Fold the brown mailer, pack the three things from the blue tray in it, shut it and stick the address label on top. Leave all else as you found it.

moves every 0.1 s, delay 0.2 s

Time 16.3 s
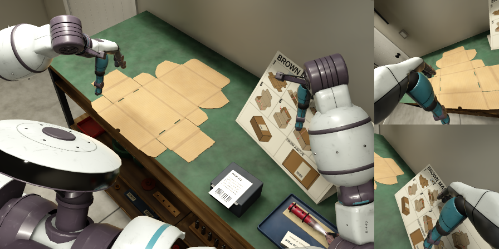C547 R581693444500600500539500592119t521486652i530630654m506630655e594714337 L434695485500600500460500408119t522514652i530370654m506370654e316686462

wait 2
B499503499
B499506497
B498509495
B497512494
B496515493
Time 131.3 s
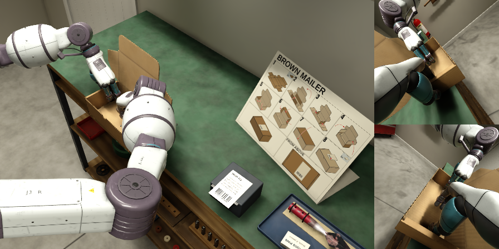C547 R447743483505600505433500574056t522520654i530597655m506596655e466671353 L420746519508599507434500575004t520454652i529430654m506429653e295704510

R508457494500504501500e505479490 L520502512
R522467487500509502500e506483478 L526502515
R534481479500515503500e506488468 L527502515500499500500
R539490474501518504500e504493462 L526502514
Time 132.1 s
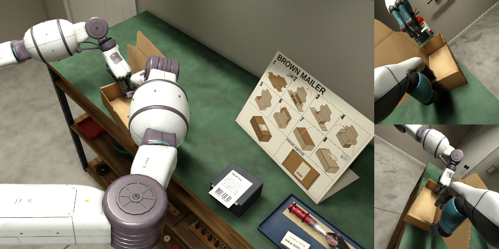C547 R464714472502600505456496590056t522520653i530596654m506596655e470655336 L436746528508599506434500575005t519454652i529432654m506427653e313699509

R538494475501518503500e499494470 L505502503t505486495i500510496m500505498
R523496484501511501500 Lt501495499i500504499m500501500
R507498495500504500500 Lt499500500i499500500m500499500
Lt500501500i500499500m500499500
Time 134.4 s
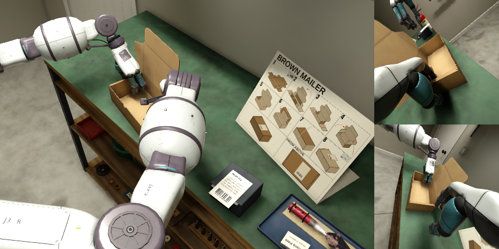C547 R483711460499600507487493599056t522520653i530596654m506596655e470652320 L442746532508599507433500574031t521467653i530416654m506416654e321696508

L499500500
hold
R503501497500501500500t500498500i500502500m500502500 L500497500
R517503481500509500500t500495500i500506500m500505500 L500480500500501500500
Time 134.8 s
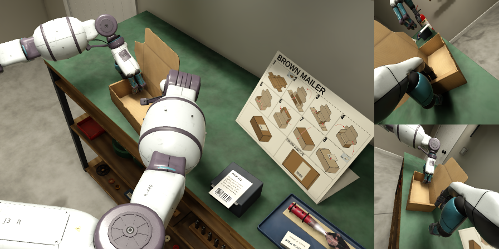C547 R483710459499600507487493599056t522520653i530596654m506596655e470652320 L442746532508599507433500574031t521467653i530416654m506416654e321697508

R532505464500518500500t500494500i500506500m500506499 L499461499500502500500
R538505455500522501500e493493460 L499451498500503500500
R538505454500522501500m500502500e492492462 L499452498t500503500i500498500m500498500
R539505456500522500500e492493466 L496455503497498502500i500497500m500497500
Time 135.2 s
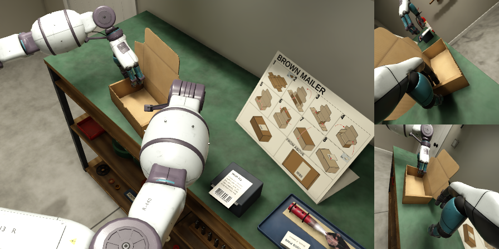C547 R492712450500600506504494600066t521515653i530601654m506601654e469652312 L441735532508599507434500575031t521467653i530416654m506416654e320694509

R539507457499522500500 L490461510495493504500t500503500
R539506457499522500500 L482477519491484506500
R539505457499522500500 L476491526487476508500
R539505456499522500500 L472501529485472509500
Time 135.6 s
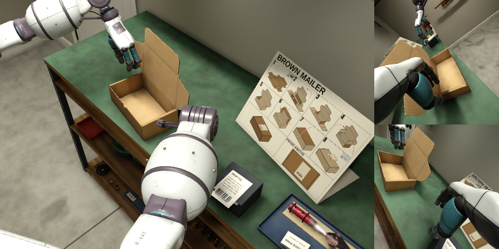C547 R509714430500600506537495593068t522514653i530602654m506603654e466649297 L438717534504600503430501571037t521470653i530413654m506413654e320686513

R539505456499522499500e492495480 L472501530486472509500e476498509
R539505456499522499500e493495483 L471501530486472510500
R539505457499522500500e494497486 L471500530487472510500
R539507457499522500500e495499489 L471502529487472509500
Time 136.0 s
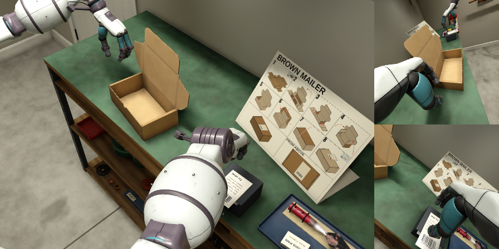C547 R526717411502600505565495576068t522513653i530602654m506603654e462648286 L426716545493598481407501537037t521471653i530413654m506413654e311686517

R539507456499522500500 L471502529486472509500
R539505456499522500500 L470501529486472509500
R539506457498522500500 L472501527488474509500
R540505457498522499500 L482501517493484506500
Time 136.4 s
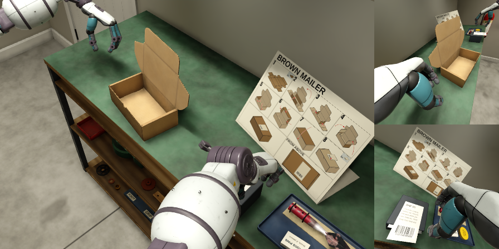C547 R543719392502600504586497550068t522513653i530602654m506603654e459647281 L413716557493590457401490496037t521471653i530413654m506413654e301685519

R540505457498522499500e501499502 L494501506497494502500
R540507456499522500500e503499505
R540506456499523500500e504501508
R540506456498523500500e505503512
